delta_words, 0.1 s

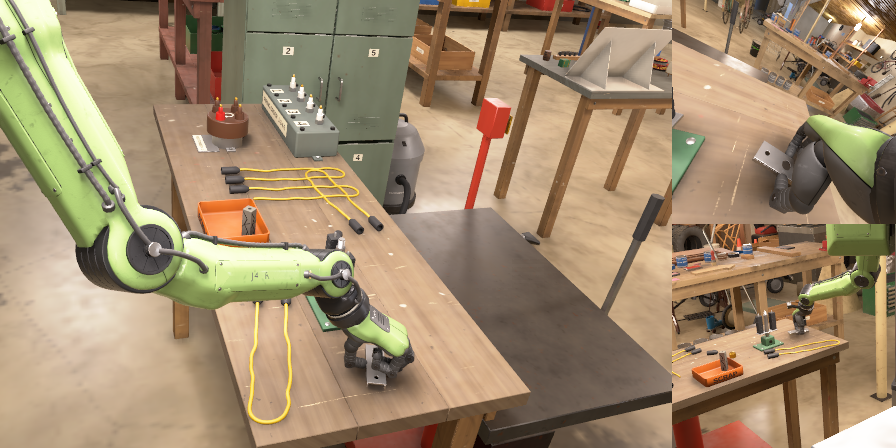R 147 698 754, 0 100 5, 100 0 0, 14, tips 17 26 107, 17 66 108, 6 44 68, -10 40 61. Base. Camera 705, 6 50 86, 99 -12 0

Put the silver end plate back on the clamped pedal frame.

R right 4 up 30 away 4 cw 3 close 14t500505498i501493497m500500497r500501497 B500500500
